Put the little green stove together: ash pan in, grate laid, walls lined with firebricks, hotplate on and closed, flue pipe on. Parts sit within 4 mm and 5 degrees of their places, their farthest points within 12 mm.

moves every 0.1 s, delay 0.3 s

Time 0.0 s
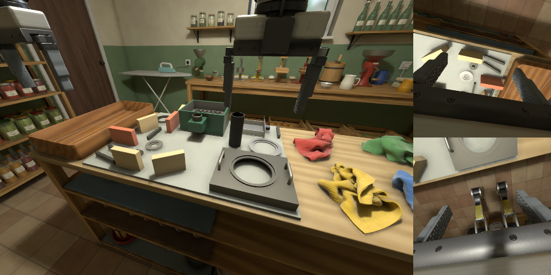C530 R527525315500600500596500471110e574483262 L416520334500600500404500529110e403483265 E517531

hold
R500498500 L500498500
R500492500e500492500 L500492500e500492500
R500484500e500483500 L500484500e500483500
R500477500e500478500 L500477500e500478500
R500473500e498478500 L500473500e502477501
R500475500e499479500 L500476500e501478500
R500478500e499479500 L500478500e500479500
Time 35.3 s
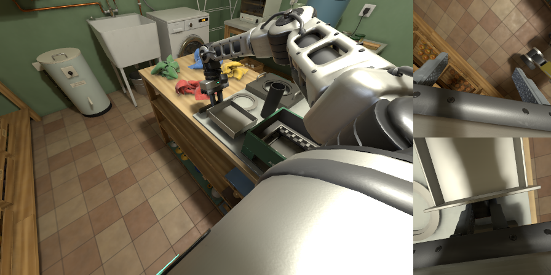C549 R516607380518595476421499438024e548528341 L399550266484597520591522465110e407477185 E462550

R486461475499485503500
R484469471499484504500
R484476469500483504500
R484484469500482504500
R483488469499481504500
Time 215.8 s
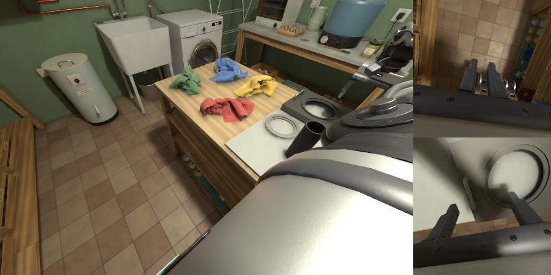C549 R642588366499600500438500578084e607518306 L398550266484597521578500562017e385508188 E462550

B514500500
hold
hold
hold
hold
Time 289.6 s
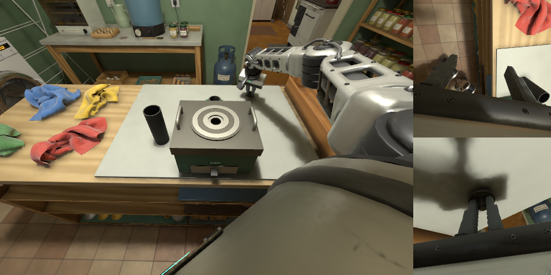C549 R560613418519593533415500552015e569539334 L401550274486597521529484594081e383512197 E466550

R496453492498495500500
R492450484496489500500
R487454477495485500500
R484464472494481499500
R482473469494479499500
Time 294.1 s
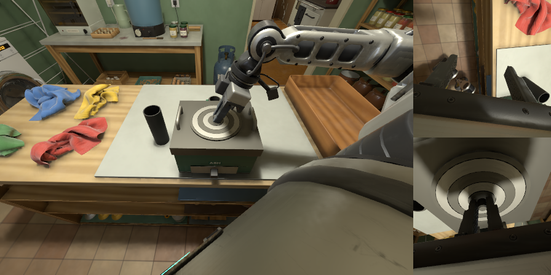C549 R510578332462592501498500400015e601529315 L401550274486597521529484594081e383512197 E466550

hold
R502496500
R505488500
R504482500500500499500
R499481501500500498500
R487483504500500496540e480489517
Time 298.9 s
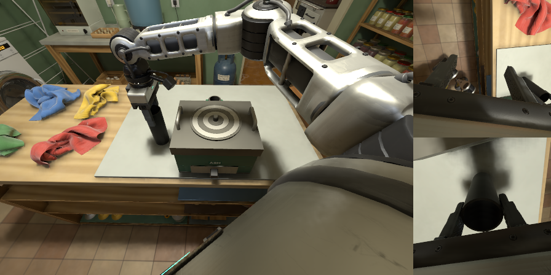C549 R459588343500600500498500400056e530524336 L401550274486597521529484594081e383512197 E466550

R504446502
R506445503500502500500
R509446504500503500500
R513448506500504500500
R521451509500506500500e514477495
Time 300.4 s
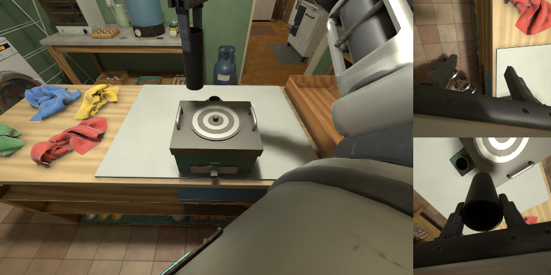C549 R496539360499600500461500408056e558504333 L401550274486597521529484594081e383512196 E466550

R513520505500504499500
R504512502
hold
hold
hold
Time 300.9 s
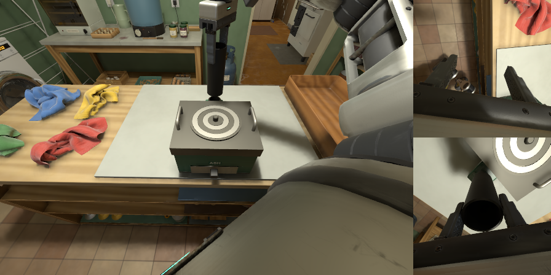C549 R511550367500600501448500415056e571511331 L401550274486597521529484594081e383512196 E466550

R499505500
R499512500499500500500
R500515500
R500515500
R500514500
R500514500
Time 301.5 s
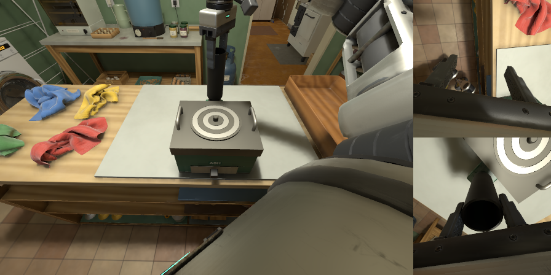C549 R510553367500600500448500415056e572512332 L401550274486597521529484594081e383512197 E466550

R500514500
R500514499
R500515500
R500513500
R500509500
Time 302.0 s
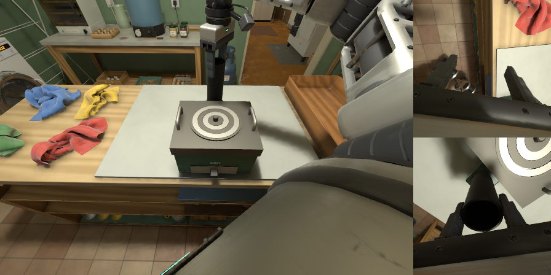C549 R511560367500600500448500415056e573515332 L401550274486597521529484594081e383512197 E466550

hold
hold
R499503500
R499501500500500500518
hold
R500500500
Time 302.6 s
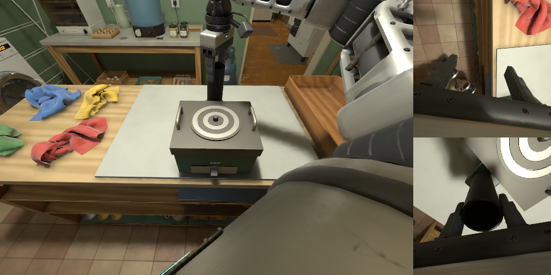C549 R511563367500600500448500415056e573517332 L401550274486597521529484594081e383512197 E466550

hold
R500498500
R500490500
R500480500
R500471499e497487498
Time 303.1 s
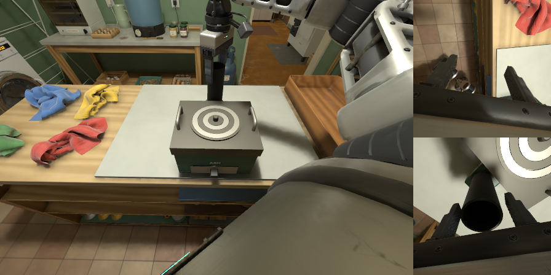C549 R510563367500600500448500415074e573517332 L401550274486597521529484594081e383512197 E466550

R501467496500500500506e498485497
R503470485
R505477472
R507486459
R507491451
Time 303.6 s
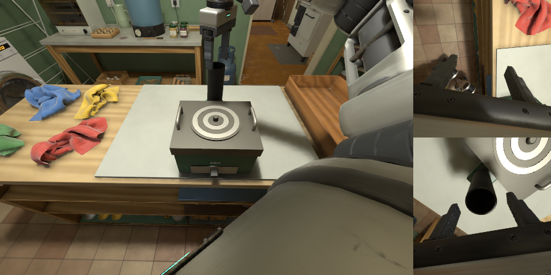C549 R511550366500600500448500415080e572512331 L401550274486597521529484594081e383512197 E466550

R508498450499500500500
R508503453
R506509466
R503511480
R501509491
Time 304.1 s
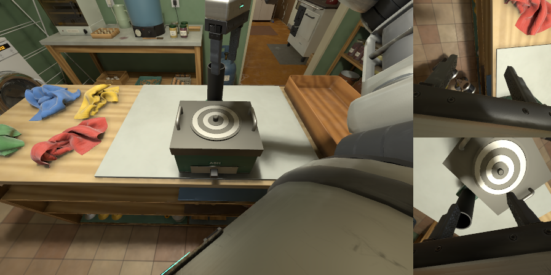C549 R514545345500600501448500415080e581511327 L401550274486597521529484594081e383512197 E466550

hold
hold
hold
hold
hold
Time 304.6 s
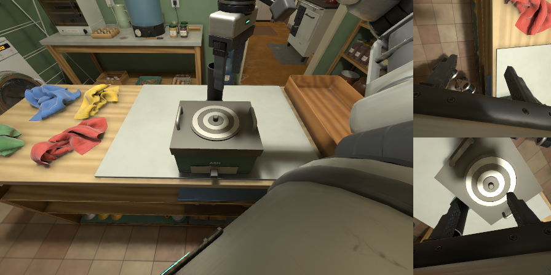C549 R516548335500600500448500415080e585513326 L401550274486597521529484594081e383512197 E466550

hold
hold
hold
hold
hold
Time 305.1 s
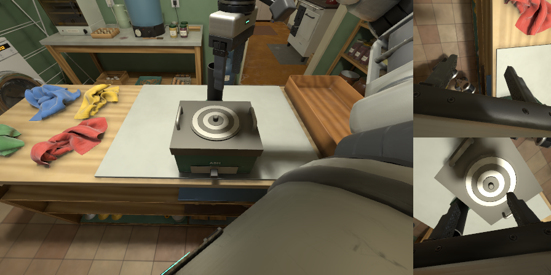C549 R516548335500600500448500415080e585513326 L401550274486597521529484594081e383512197 E466550

hold
hold
hold
hold
hold
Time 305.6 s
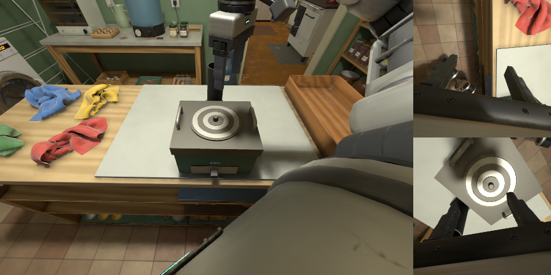C549 R516548335500600500448500415080e585513326 L401550274486597521529484594081e383512197 E466550

done
